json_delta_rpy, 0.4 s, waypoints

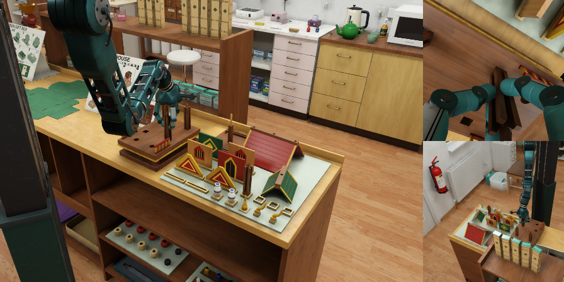R 368 326 991, -2 -1 -100, -86 -51 3, 11, tips 0 -6 151, 15 9 152, -15 9 151. Base. Camera 5 -866 1627, 36 79 -50, 91 -40 2

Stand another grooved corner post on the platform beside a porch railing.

{"arm": {"position": {"x": -0.1, "y": -0.2, "z": -4.6}, "grip": 0.00, "thumb": {"thumb_x": 0.0, "thumb_y": 1.0, "thumb_z": 0.0}, "index": {"index_x": -3.0, "index_y": -2.0, "index_z": -1.0}, "middle": {"middle_x": 3.0, "middle_y": -3.0, "middle_z": -0.9}}}
